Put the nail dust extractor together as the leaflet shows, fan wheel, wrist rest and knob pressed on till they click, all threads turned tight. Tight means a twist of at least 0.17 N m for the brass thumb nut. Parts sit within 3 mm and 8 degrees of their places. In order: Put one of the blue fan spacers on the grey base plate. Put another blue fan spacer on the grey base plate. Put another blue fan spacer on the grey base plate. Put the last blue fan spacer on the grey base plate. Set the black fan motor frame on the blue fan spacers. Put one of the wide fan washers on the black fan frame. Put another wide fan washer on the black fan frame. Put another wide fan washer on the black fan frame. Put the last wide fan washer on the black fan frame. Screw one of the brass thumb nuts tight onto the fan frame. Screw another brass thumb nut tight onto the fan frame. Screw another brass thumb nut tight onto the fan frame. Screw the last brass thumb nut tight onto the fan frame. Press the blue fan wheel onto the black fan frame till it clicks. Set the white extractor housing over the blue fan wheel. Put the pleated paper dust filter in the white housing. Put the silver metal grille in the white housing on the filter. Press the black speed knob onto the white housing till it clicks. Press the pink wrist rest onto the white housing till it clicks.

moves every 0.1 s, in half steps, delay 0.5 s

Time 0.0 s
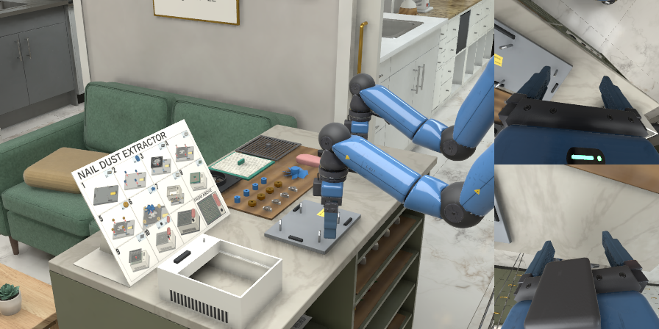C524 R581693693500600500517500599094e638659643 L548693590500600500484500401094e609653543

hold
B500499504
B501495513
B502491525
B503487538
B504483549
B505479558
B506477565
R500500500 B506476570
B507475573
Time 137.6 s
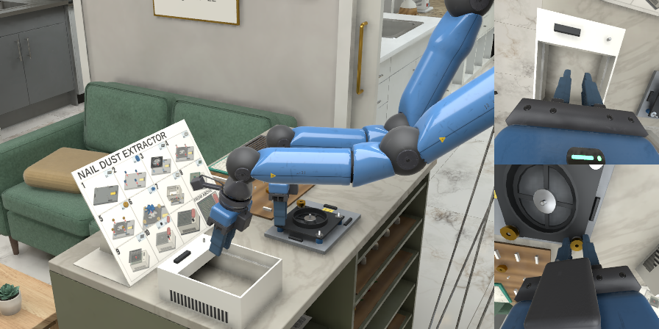C524 R518704619500600500468500405024e597646631 L481685554474595517553500585024e575620536

R500498500500608500500
R500498500500608500500
R502498500500608500500
R502498500500608500500
R502498500500608500500
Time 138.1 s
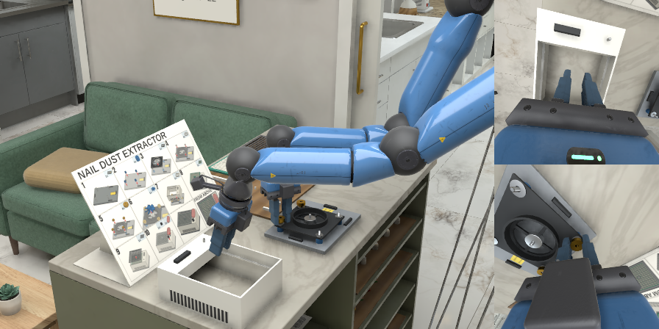C524 R518704619500600500402500479024e597646631 L481685554474595517553500585024e575620536

R502498500500608500500
R502498500500608500500
R502498500500608500500
R502498500500608500500
R502498500500608500500
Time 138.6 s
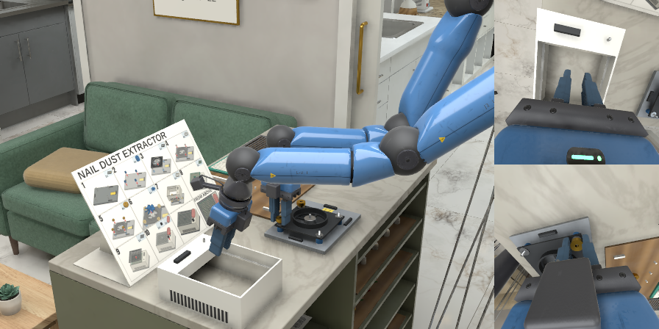C524 R518704619500600500433500574024e598646631 L481685554474595517553500585024e575620536

R502498500500608500500
R502498500500608500500
R502498500500608500500
R502498500500608500500
R502498500500608500500
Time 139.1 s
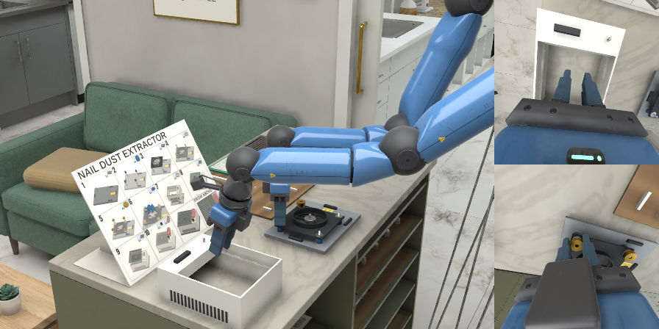C524 R518704619500600500530500595024e598646631 L481685554474595517553500585024e575620536

R502498500500608500500
R502498500500608500500
R502498500500606500500
R502498500500608500510
R500498500500608500508
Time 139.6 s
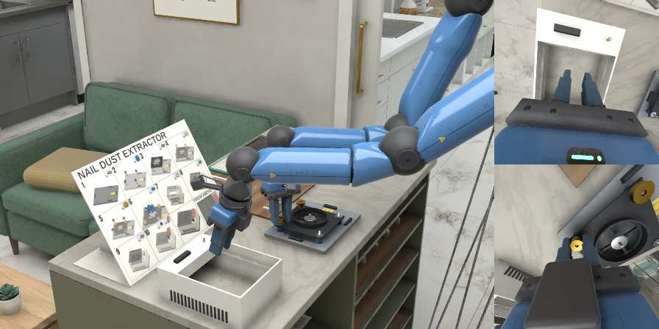C524 R518705619500600500598500522024e598646631 L481685554474595517553500585024e575620536

R500498500500600500500
R500498500500562500500
R502500500500520500500
hold
R500500500
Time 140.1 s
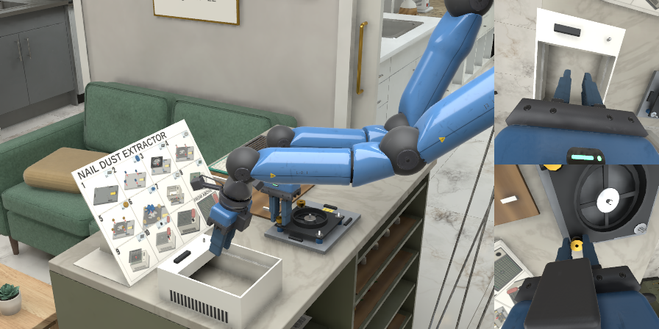C524 R518705619500600500568500427024e597646631 L481685554474595517553500585024e575620536

hold
hold
hold
R500500500500454500500
R500500500500408500500
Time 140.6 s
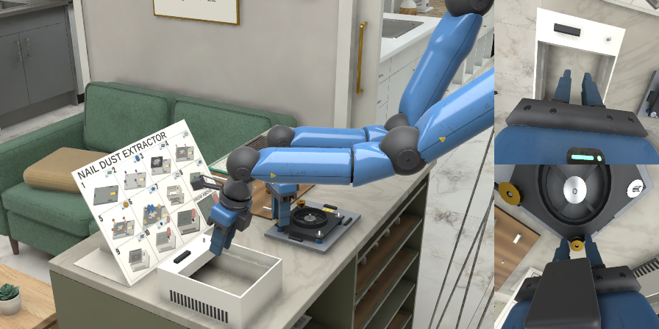C524 R518705619500600500536500407032e597646631 L481685554474595517553500585024e575620536

R500498500500394500500
R502498500500392500500
R502500500500392500500
R500500500500392500500
R500500500500392500500
R500498500500392500500
R502498500500392498500
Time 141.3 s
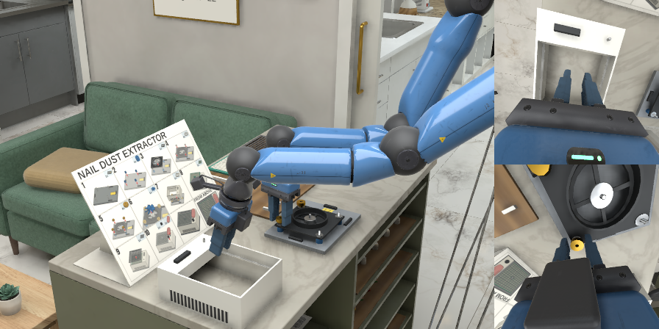C524 R518704619500600500586500449032e597646631 L481685554474595517553500585024e575620536

R502500500500394498500
R500500500500394500500
R500500500500392500500
R500500500500392500500
R500498500500392500500
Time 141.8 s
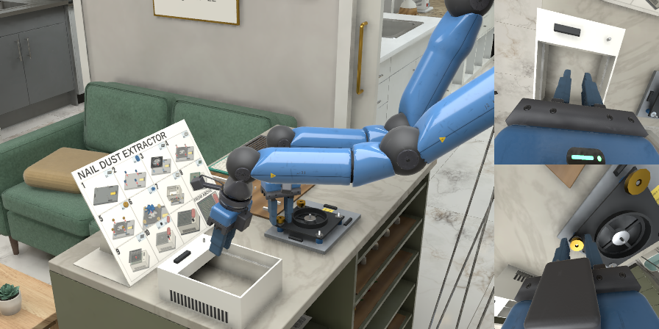C524 R518704619500600500587500549032e597646631 L481685554474595517553500585024e575620536

R500498500500392500500
R500500500500394500500
R502500500500392500500
R502500500500392500500
R500498500500392500500
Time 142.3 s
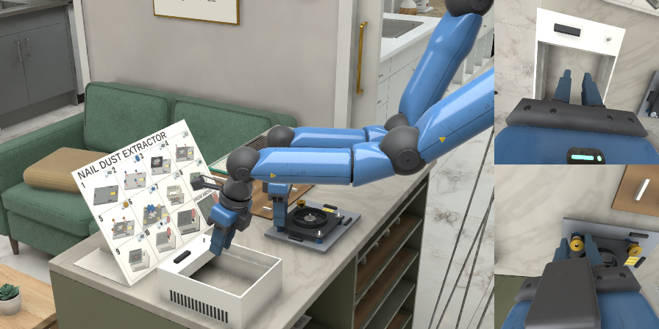C524 R518705619500600500502500600032e597646631 L481685554474595517553500585024e575620536

R500498500500392500500
R500500500500392500500
R500500500500394500500
R500498500500394500500
R502498500500392500500
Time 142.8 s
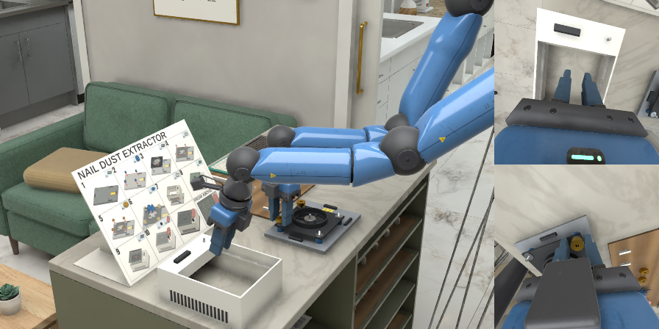C524 R518705619500600500415500552032e598646631 L481685554474595517553500585024e575620536

R500500500500392500500
R500500500500392500480
R500500500500392500500
R502500500500408500500
R500500500500484500500
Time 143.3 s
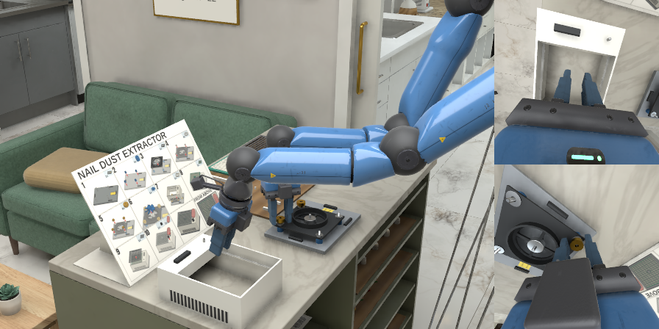C524 R518704619500600500412500453032e597646631 L481685554474595517553500585024e575620536

R500500500500566500500
R500500500500602502500
R500500500500608500500
R500500500500608500500
R500500500500608500500
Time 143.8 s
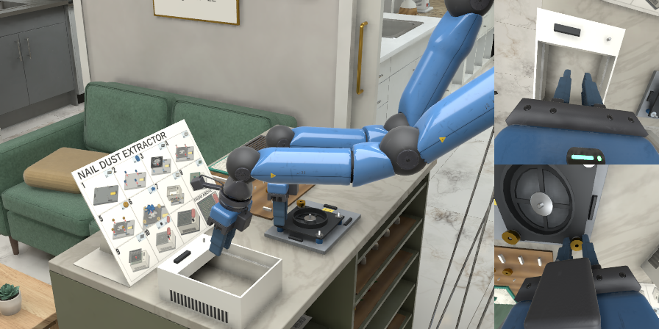C524 R518705619500600500481500402023e597646631 L481685554474595517553500585024e575620536

R500500500500608500500
R502500500500608500500
R502500500500608500500
R502500500500608500500
R502500500500608500500
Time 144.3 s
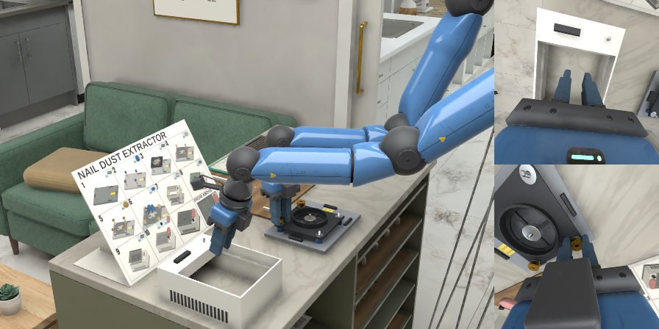C524 R518705619500600500409500459022e597646631 L481685554474595517553500585024e575620536

R500500500500608500500
R502500500500608500500
R502500500500608500500
R502500500500608500500
R502500500500608500500
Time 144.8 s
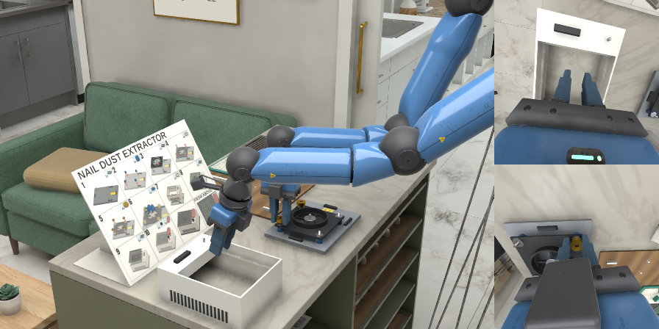C524 R518705619500600500419500559022e598646631 L481685554474595517553500585024e575620536

R502500500500608500500
R502500500500608500500
R502500500500608500500
R502500500500606500500
R502500500500608500500
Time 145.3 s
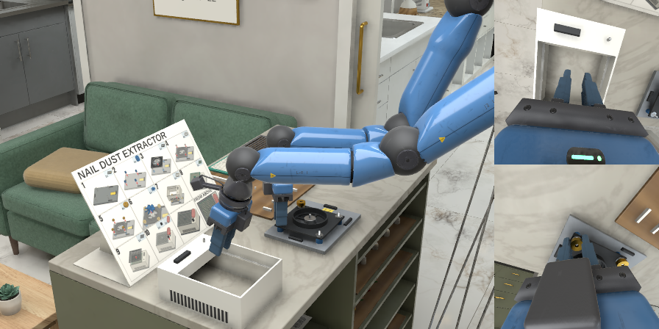C524 R518705619500600500510500599022e598646631 L481685554474595517553500585024e575620536

R502500500500608500500
R502500500500608500500
R502500500500608500500
R502500500500608500500
R502500500500608500510
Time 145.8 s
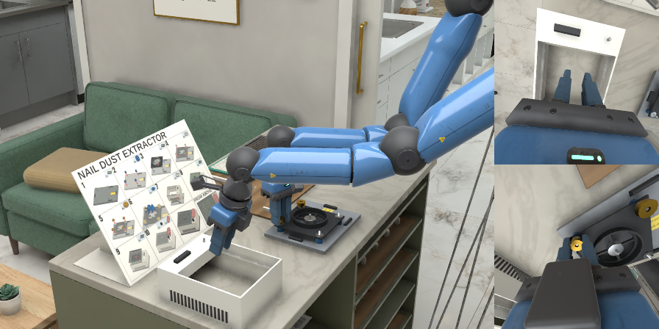C524 R518705619500600500591500542022e598646631 L481685554474595517553500585024e575620536

R502500500500608500500
R502500500500600500500
R502500500500562500500
R500498500
hold
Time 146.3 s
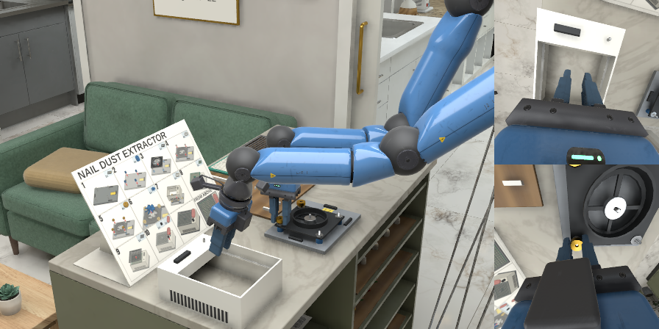C524 R518705619500600500582500442022e597646631 L481685554474595517553500585024e575620536

R498498500500500500500
hold
hold
hold
R502500500500454500500
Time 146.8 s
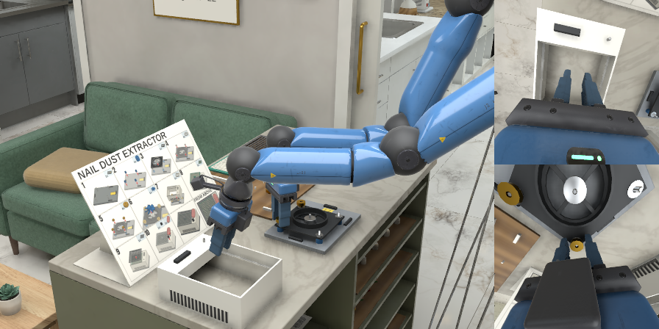C524 R519705619500600500536500407032e598646631 L481685554474595517553500585024e575620536

R502500500500408500500
R500500500500394500500
R500498500500392500500
R500498500500392500500
R500500500500392500500
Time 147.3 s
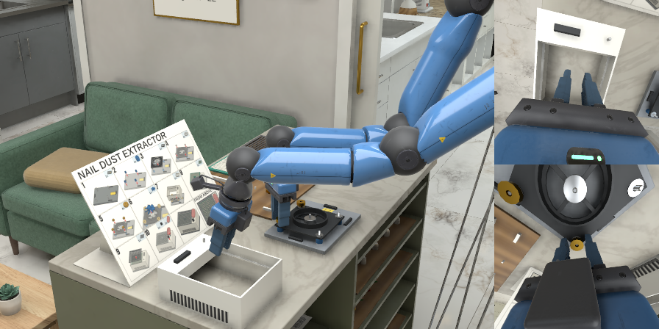C524 R518705619500600500549500413032e597646631 L481685554474595517553500585024e575620536

R500500500500392500500
R502500500500392500500
R502500500500392498500
R500498500500392498500
R500498500500392500500
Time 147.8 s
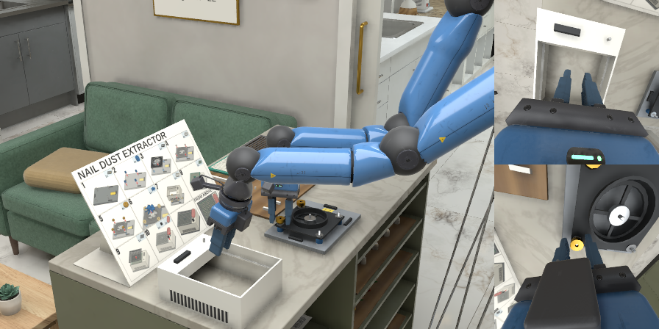C524 R518705619500600500600500498032e597646631 L481685554474595517553500585024e575620536

R500500500500392500500
R500500500500392500500
R500498500500392500500
R502500500500394500500
R502500500500392500500
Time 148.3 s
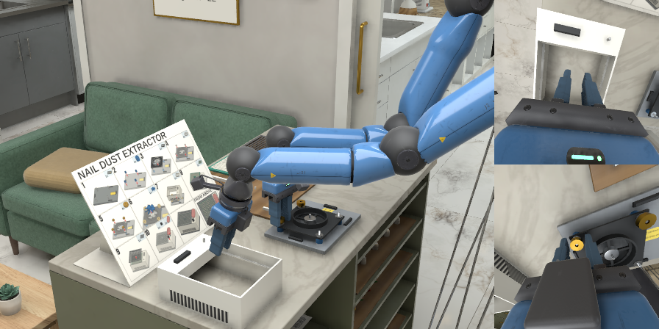C524 R518705619500600500552500586032e597646631 L481685554474595517553500585024e575620536

R500500500500392500500
R500498500500392500500
R500498500500394500500
R500500500500394500500
R500500500500392500500
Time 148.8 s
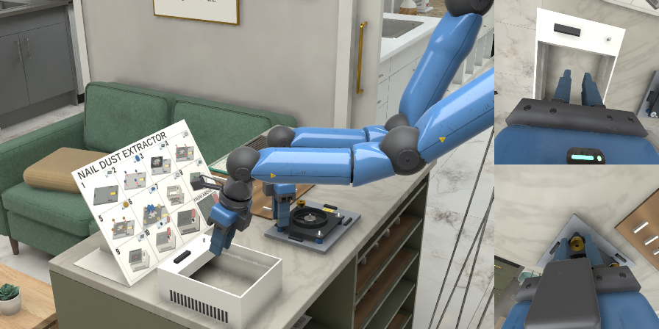C524 R518705619500600500452500588032e598646631 L481685554474595517553500585024e575620536

R500500500500392500500
R502500500500392500500
R502498500500392500500
R500498500500392500500
R500500500500392500480
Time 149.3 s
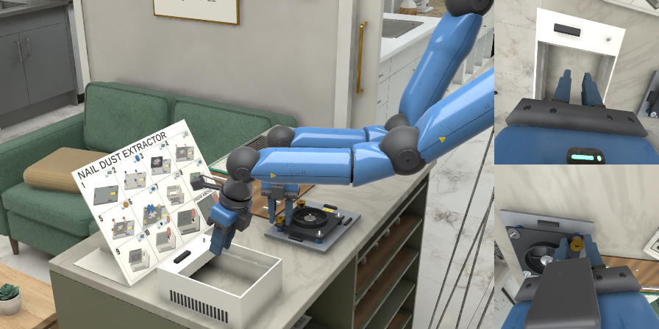C524 R518705619500600500400500503032e598646631 L481685554474595517553500585024e575620536

R500500500500392500500
R500500500500408500500
R500498500500486500500
R500498500500566502500
R500498500500600502500
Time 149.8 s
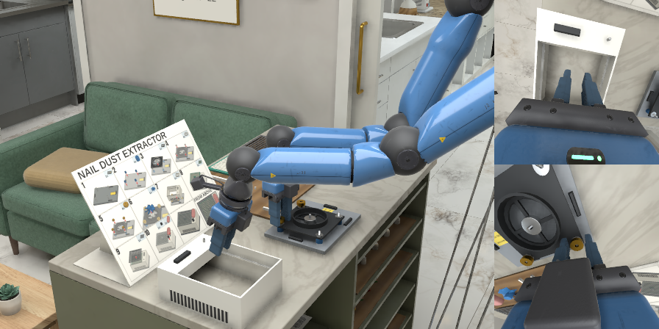C524 R518705619500600500447500415032e597646631 L481685554474595517553500585024e575620536

R500498500500608500500
R500498500500608500500
R500498500500608500500
R502498500500608500500
R502498500500608500500
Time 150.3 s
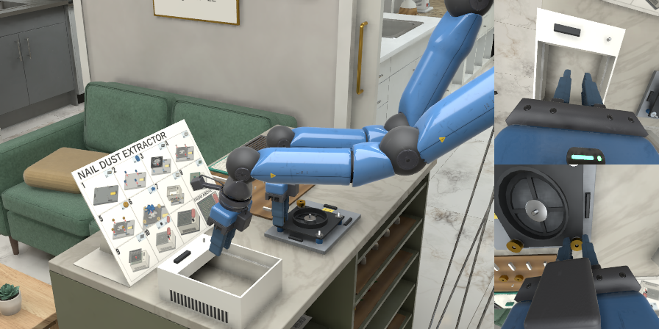C524 R518705619500600500441500419022e598646631 L481685554474595517553500585024e575620536

R502498500500608500500
R500498500500608500500
R500498500500608500500
R500498500500608500500
R502498500500608500500
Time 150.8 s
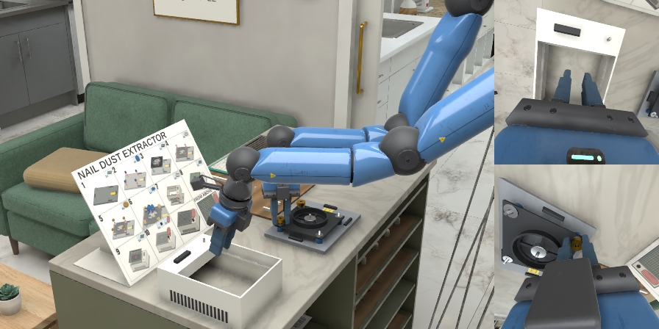C524 R518705619500600500401500510022e598646631 L481685554474595517553500585024e575620536

R502498500500608500500
R502498500500608500500
R502498500500608500500
R502498500500608500500
R502498500500606500500
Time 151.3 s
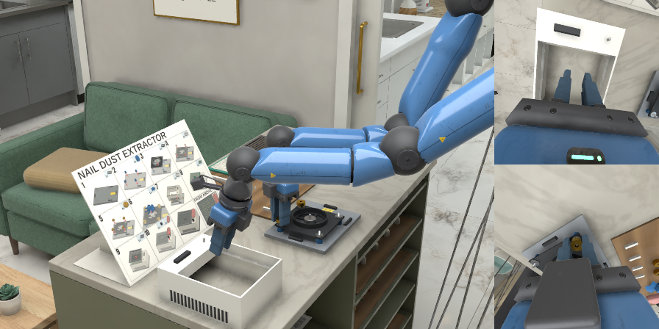C524 R518705619500600500459500591022e597646631 L481685554474595517553500585024e575620536

R502498500500608500500
R502498500500608500500
R502498500500608500500
R502498500500608500500
R502498500500608500500
